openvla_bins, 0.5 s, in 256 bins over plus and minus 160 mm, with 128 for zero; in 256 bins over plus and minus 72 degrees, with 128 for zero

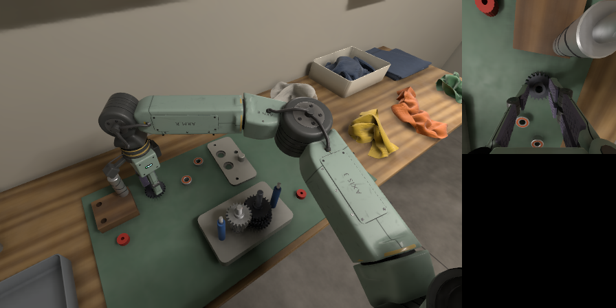R -221 84 639, -1 66 75, -68 -56 48, 36. Base. Camera 1421, 1 -66 -75

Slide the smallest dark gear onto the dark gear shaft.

128 129 130 128 128 128 60 128 128 128
